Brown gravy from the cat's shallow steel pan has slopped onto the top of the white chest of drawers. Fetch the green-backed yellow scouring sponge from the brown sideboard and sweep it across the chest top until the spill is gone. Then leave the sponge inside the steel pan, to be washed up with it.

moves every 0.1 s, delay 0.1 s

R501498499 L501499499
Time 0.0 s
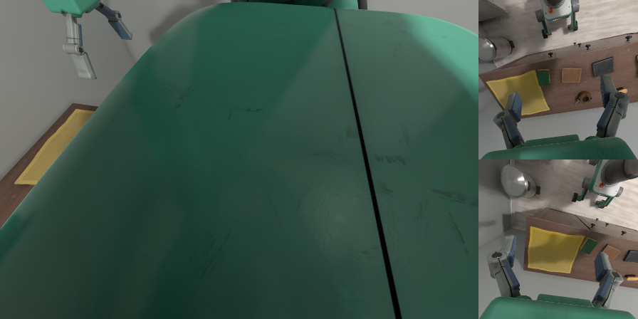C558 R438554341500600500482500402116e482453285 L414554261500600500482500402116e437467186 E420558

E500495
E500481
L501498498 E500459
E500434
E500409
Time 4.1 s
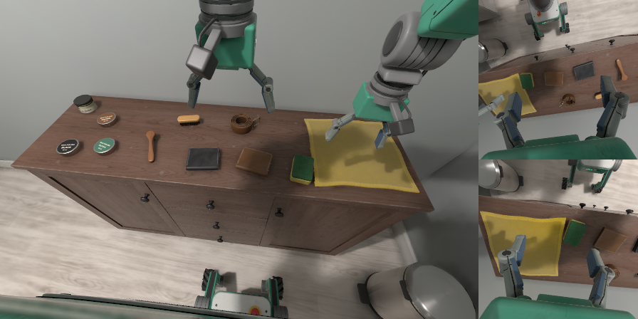C553 R566589329501600499403501522097e555469276 L495556320500600500401500511116e426464287 E506553

R475537518501502501500e500532530 L495498499
R480540516501502500500e498534529 L499498499
R486540511501503500500e495535526
R491538506e498532522
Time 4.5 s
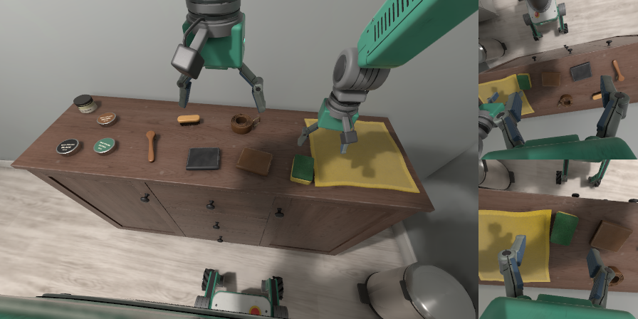C553 R555607339501600500404501527097e553485290 L493556320500600500401500511116e424464287 E506553

R496531502501502500500e504526518
R498522501
R500511500
R501503499
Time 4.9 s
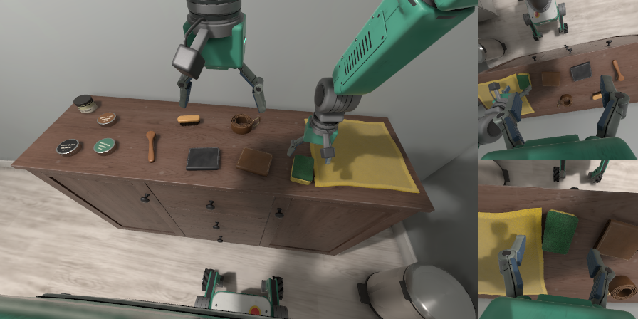C553 R553619340500600500404500529097e554492295 L493556320500600500401500511116e424464287 E506553

hold
hold
hold
hold
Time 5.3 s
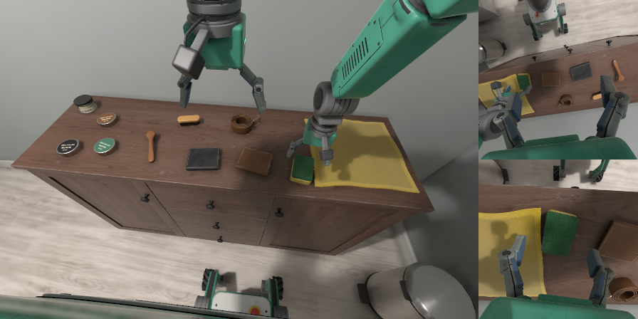C553 R553620340500600500404500529097e554493295 L493556320500600500401500511116e424464287 E506553

R500497498 L500498498
hold
hold
R500498499
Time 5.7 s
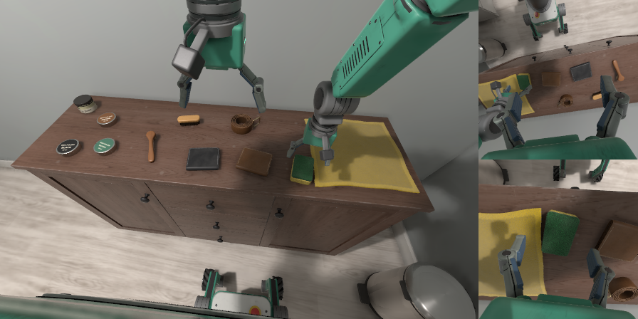C553 R553620340500600500404500529097e554493295 L493556320500600500401500511116e424464287 E506553

hold
hold
R500511499500501500500
R500523499
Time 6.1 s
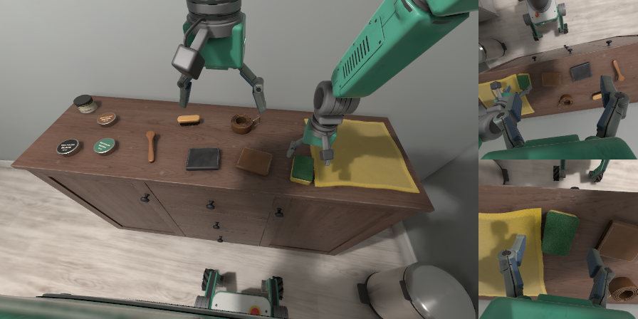C553 R553620340500600500404500529097e554493295 L493556320500600500401500511116e424463287 E506553

R500528499
R500524500
R500518499
R500511498 L500498498
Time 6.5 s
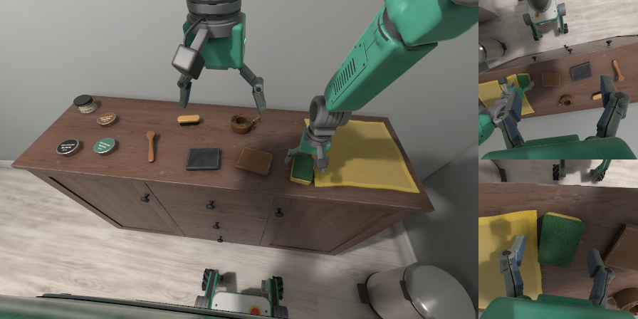C553 R553631340500600500405500530097e554503300 L493556320500600500401500511116e424463286 E506553

R500505499
hold
hold
R500498499500500500460
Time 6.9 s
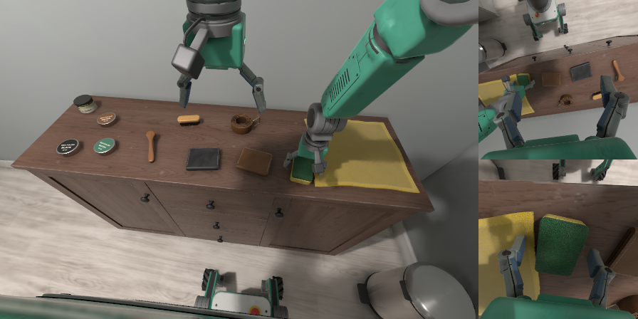C553 R553634340500600500405500530097e554504301 L493556320500600500401500511116e424463287 E506553

R500498499500500500460
R500498499500500500460
hold
R500499499500500500460
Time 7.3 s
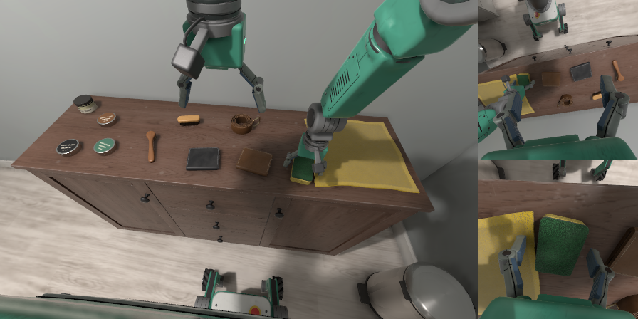C553 R553634340500600500405500530090e554504300 L493556320500600500401500511116e424463287 E506553

R500499499500500500477
hold
hold
hold
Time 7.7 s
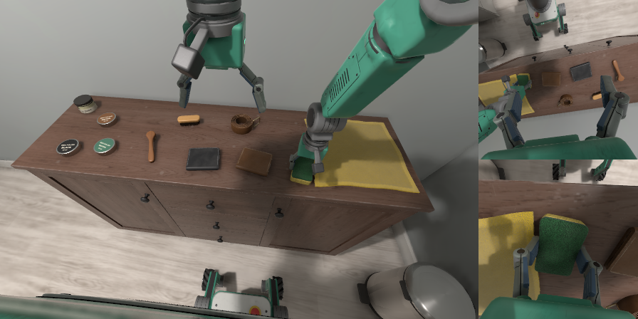C553 R553634340501600500405501530051e554504301 L493556320500600500401500511116e424463287 E506553

hold
R501497499
R501489499500500500496
R500477499
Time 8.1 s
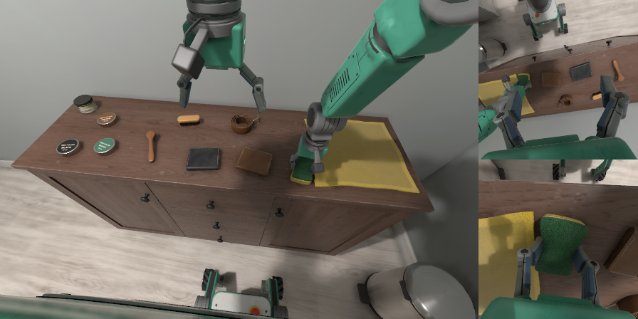C553 R553633340501600500405501530046e554503300 L493556320500600500401500511116e424463287 E506553

R500462499
R501452497
R506448495500502500500
R512450491500504500500
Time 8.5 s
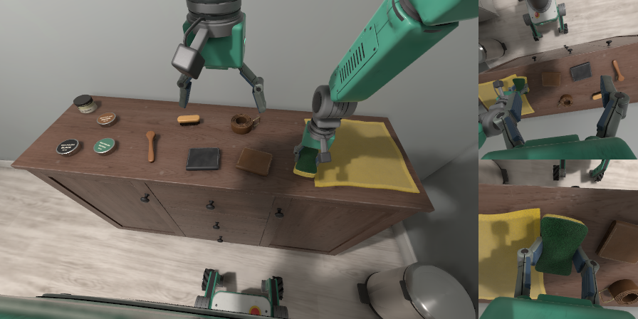C553 R553617340501600500405500530046e554488293 L493556320500600500401500511116e424463287 E506553

R520457486500504501500
R529464481500504501500
R537474476499504500500
R540484474499504500500
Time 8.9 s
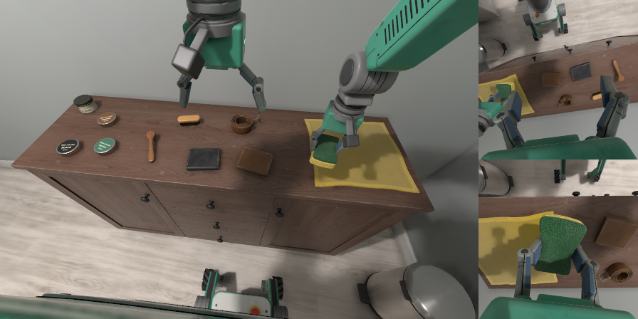C553 R563600333500600501407499536046e562474283 L493556320500600500401500511116e424464287 E506553

R538491474499504500500
R536495476500504500500
R529497481500504499500
R521497485500504499500
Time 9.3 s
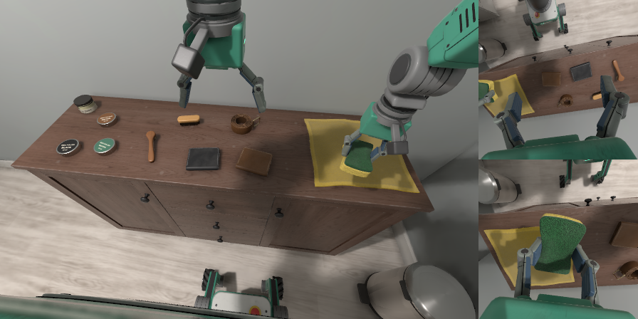C553 R579597323499600500409499541046e572469279 L493556320500600500401500511116e424464287 E506553

R510498492
R503498497
hold
hold
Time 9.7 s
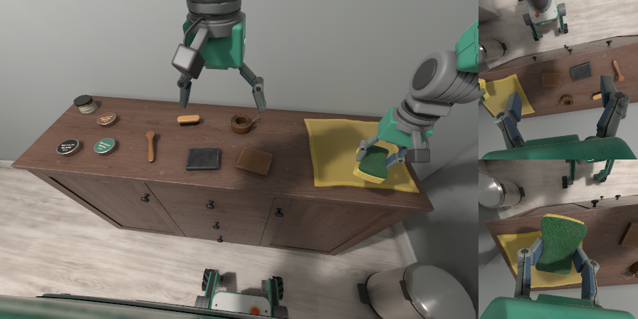C553 R583597320500600500410500544046e573469278 L492556320500600500401500511116e424464287 E506553

hold
hold
R498498499
hold
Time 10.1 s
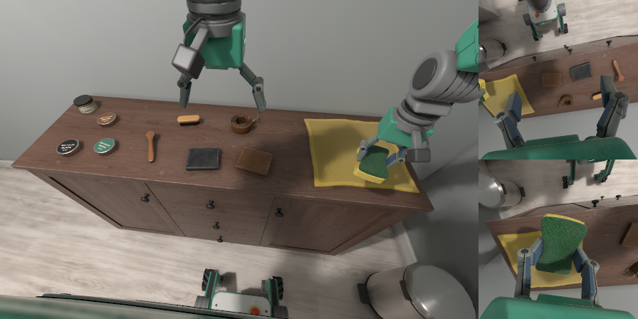C553 R583597320500600500410500544046e573469278 L493556320500600500401500511116e424464287 E506553

hold
hold
B499499498
B496498491
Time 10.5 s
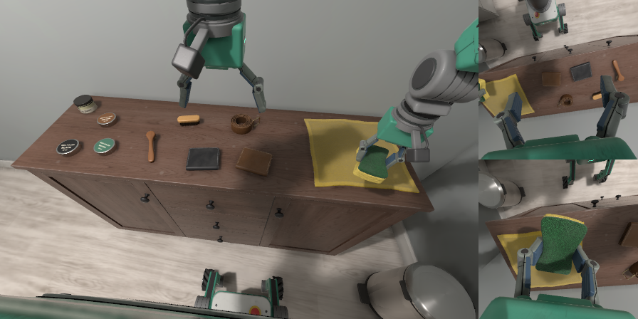C553 R582597320500600500410500544046e573469278 L493556320500600500401500511116e424464287 E506553

B492495481
L501498497 B488493470
B484490461
B479488452
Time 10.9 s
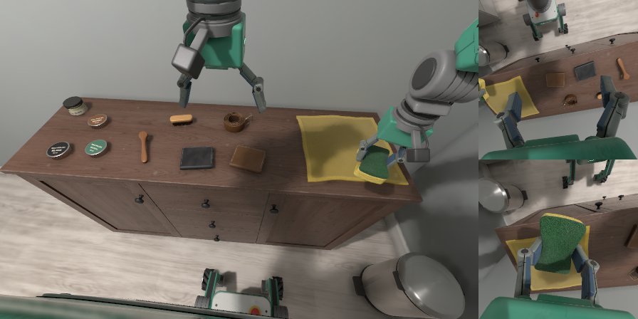C553 R583596320501600500410501544046e574469277 L493556320500600500401500511116e425463286 E506553

B476486444
B473485437
B470484430
B468483425
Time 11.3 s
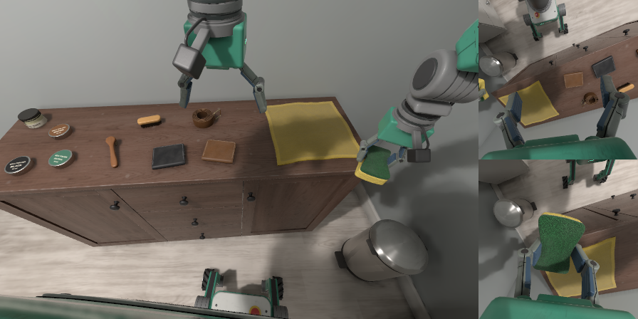C553 R583597320500600500410500544046e576469273 L493556320500600500401500511116e427463287 E506553

B467483421
B465482419
B465481418
B465481419
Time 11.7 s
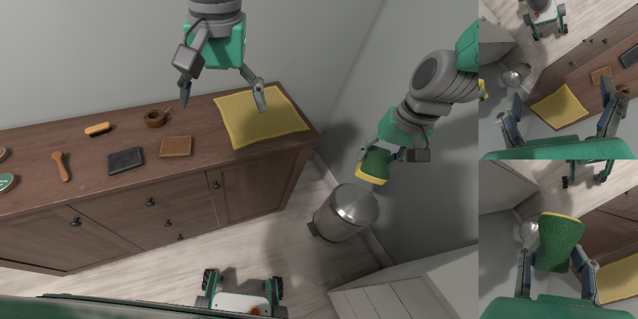C553 R582597320500600500410500544046e576469273 L493556320500600500401500511116e427463287 E506553

B466482420
B467483423
R497498499 B469483427
B471484432
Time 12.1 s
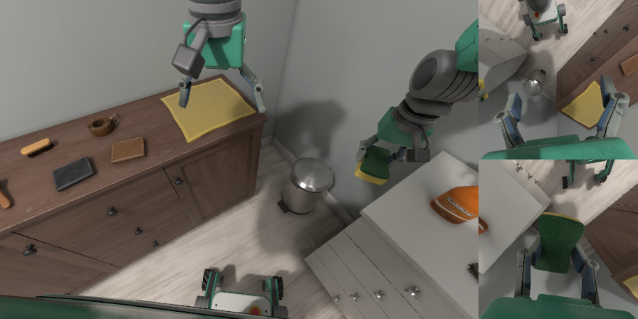C553 R582597320500600500410500544046e572469278 L492556320499600500401499511116e423463287 E506553

B474486439
B477488446
B481489455
B485491464
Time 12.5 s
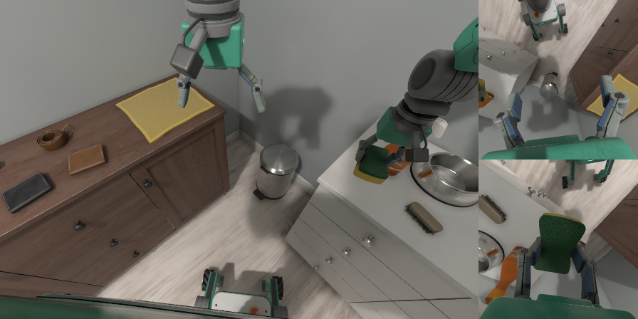C553 R582597321500600501410500544046e573469276 L492556320499600500401500511116e424464287 E506553

B489493474
B493496483
B498497492
B502492488
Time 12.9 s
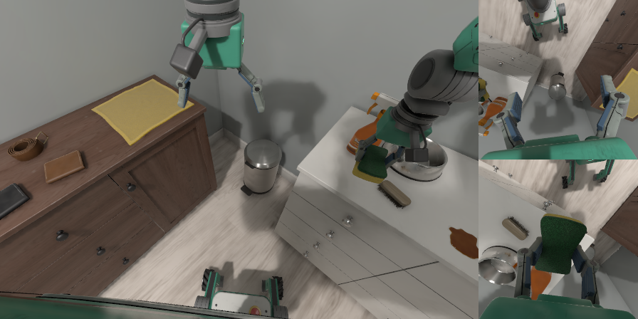C553 R582597321500600501410500544046e572469278 L492556320500600500401500511116e422464287 E506553

B506480473
B509466456
B511455444
B511450437
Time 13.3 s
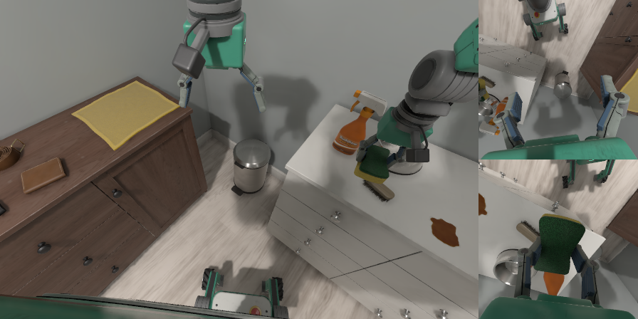C553 R585596320502600500410502544046e583469276 L494556320501600500401501511116e435464289 E506553

B511451436
B510457442
B508468455
B504482471
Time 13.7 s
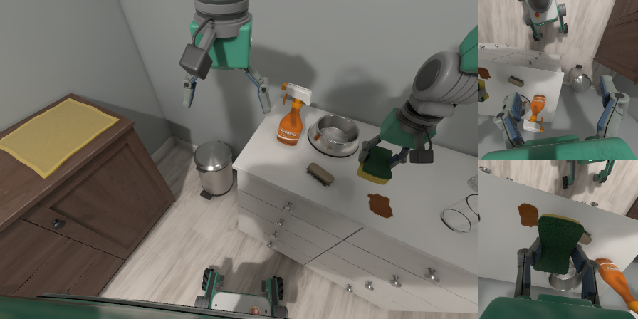C553 R582598320499600500410499544046e573469277 L493556320499600500401499511116e424463288 E506553

hold
hold
hold
hold
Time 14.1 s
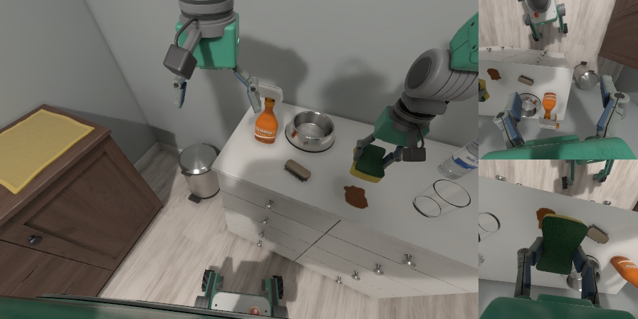C553 R580596321500600500410500544046e568468278 L490556320500600500401500511116e419463287 E506553

hold
hold
hold
hold
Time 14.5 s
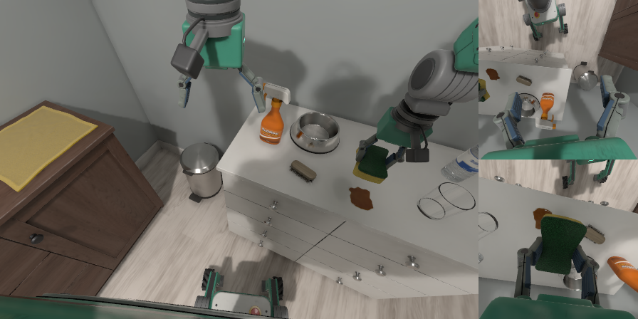C553 R583597320500600500410500544046e574469278 L493556320500600500401500511116e425463287 E506553

hold
hold
R494509502 B500500500
R490522504
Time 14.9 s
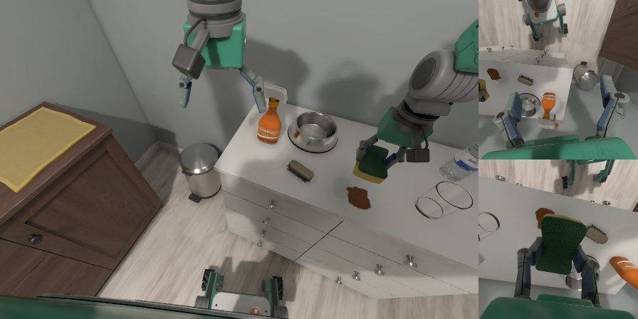C553 R582597321500600500410500544046e573470279 L492556320500600500401500511116e424463287 E506553

R488536505500499500500
R488543506
R490547504500499500500
R493546503500499500500
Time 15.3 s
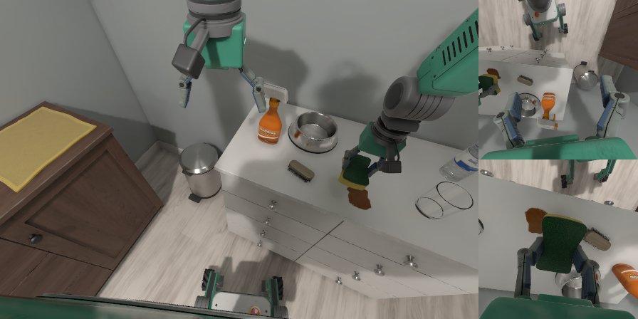C553 R578613323500600500410500543046e572483291 L493556320500600500401500511116e424463287 E506553

R496542501
R499535499
R500525498
R501516498
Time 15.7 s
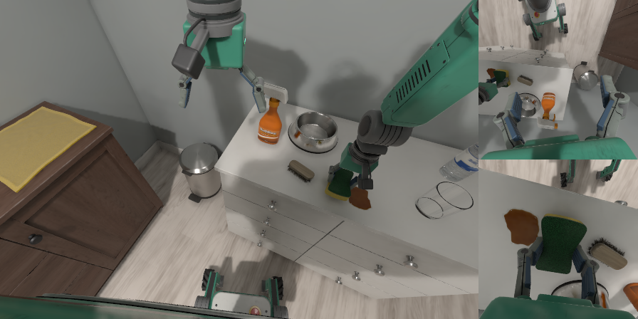C553 R577631324500600499409500542046e573496299 L493556320500600500401500511116e424463287 E506553

R506508496
R512504493
R521502489
R529501486
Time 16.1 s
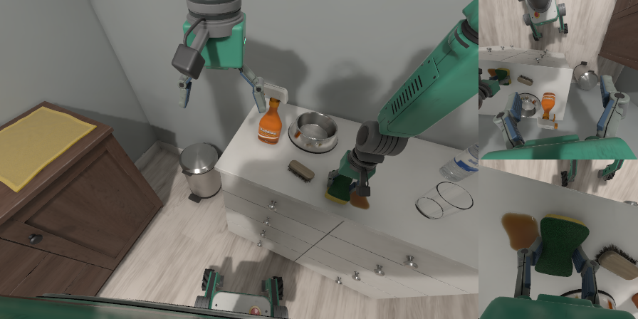C553 R579634323500600500409500542046e576498300 L493556320500600500401500511116e424463287 E506553

R533500485
R533500484
R534500483
R533499484
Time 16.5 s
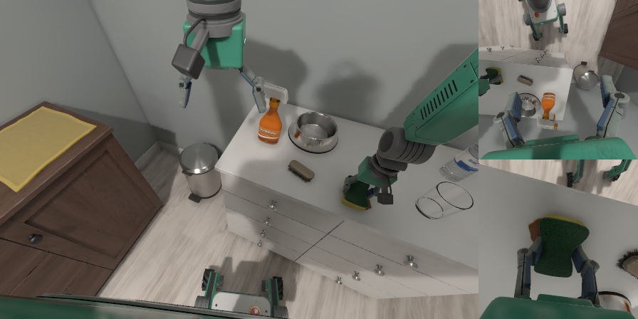C553 R593635317500600500409500542046e590497297 L493556320500600500401500511116e424463287 E506553

R533499484
R532500484
R526500486
R519499490
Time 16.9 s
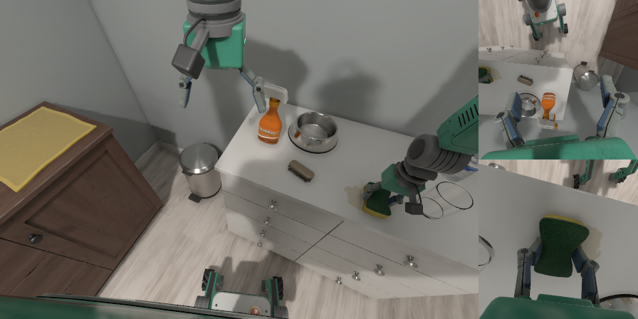C553 R606635311500600500409500542046e601497293 L493556320500600500401500511116e424464287 E506553

R511499494
hold
hold
hold
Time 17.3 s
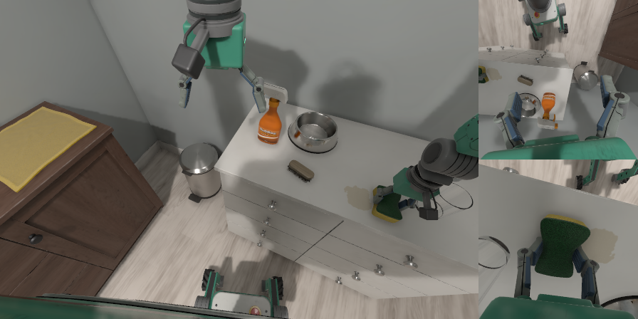C553 R609635309500600500409500542046e603497293 L493556320500600500401500511116e424464287 E506553

R500486499
R499472500
R496458505
R492453512
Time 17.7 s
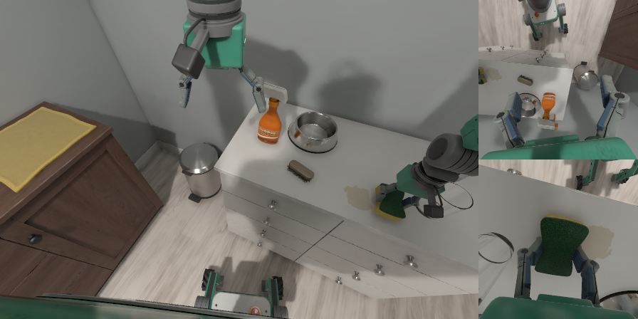C553 R609628309500600500409500542046e600489289 L492556320500600500401500511116e423463287 E506553

R486456524
R481467534
R478480542500499500500
R477490546
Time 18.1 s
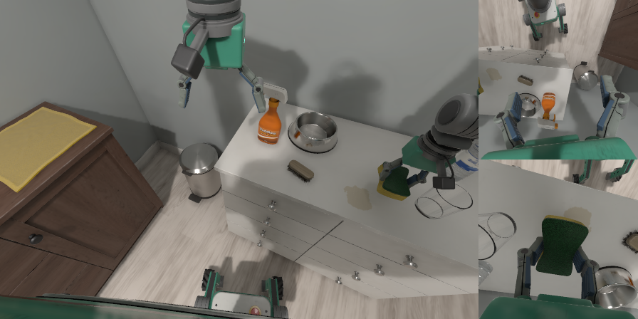C553 R604613319500600500409500542046e592481286 L492556320500600500401500511116e423464287 E506553

R476496547
R475498547
R475499546
R475499547
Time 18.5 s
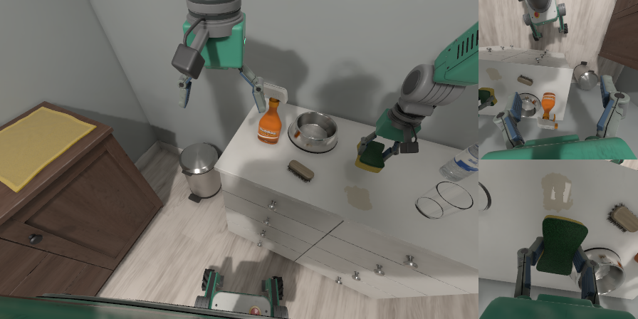C553 R595611339500600500409500542046e582486292 L492556320500600500401500511116e424463287 E506553

R476498547
R476498547
R476498546
R476499546
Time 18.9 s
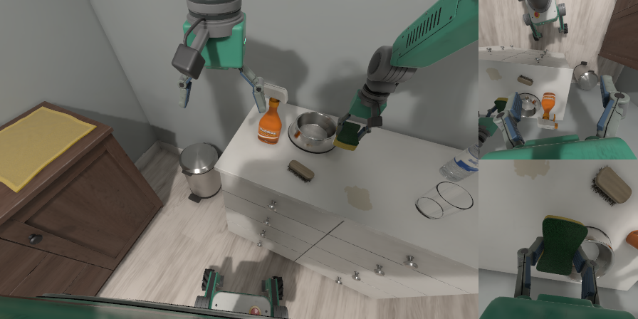C553 R584611362500600499409500542046e573500301 L493556320500600500401500511116e424463286 E506553

R478498543
R481498538
R484498530
R488498522
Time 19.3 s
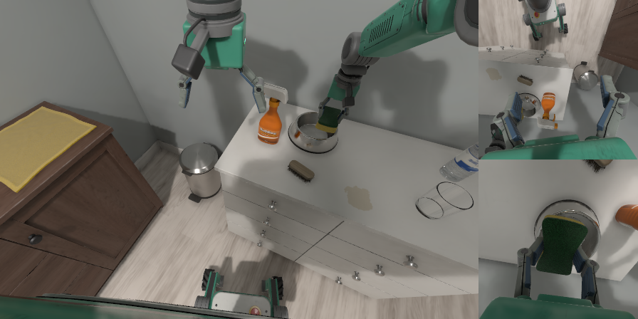C553 R576611378500600499409500542046e570512305 L493556320500600500401500511116e424463286 E506553

R494498512
hold
hold
hold
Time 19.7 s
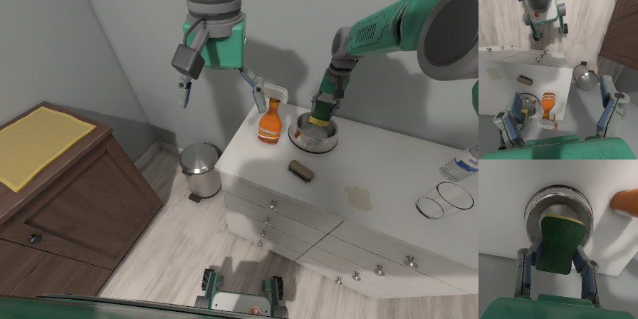C553 R573611385500600500409500542046e569521307 L493556320500600500401500511116e424463286 E506553

hold
hold
R500498498
hold
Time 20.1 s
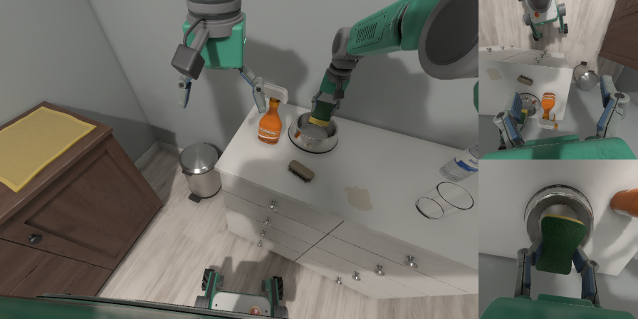C553 R573611384500600500409500542046e569520307 L493556320500600500401500511116e424463286 E506553

hold
R500508497
R500519497
R499530497
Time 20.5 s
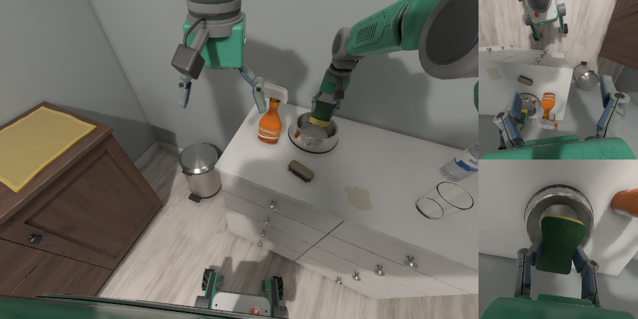C553 R573613384500600500409500542046e569523307 L493556320500600500401500511116e424463286 E506553

R499534498
R499532497
R499524497
R499516497
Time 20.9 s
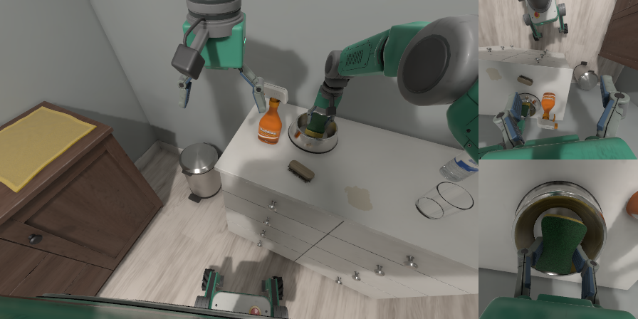C553 R573626384500600500409500542046e569532308 L493556320500600500401500511116e424463286 E506553

R499510498500500500529
R500504498
hold
L500499499
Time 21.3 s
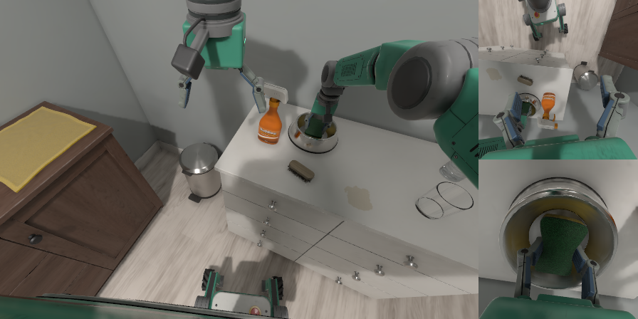C553 R573631384500600500409500542048e570537308 L493556320500600500401500511116e424463286 E506553

hold
hold
hold
hold
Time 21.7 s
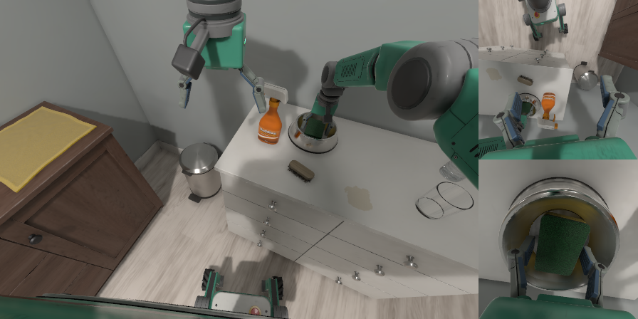C553 R573632384500600500409500542075e570537308 L493556320500600500401500511116e424463286 E506553

hold
R500488498
R499476498
R499462498
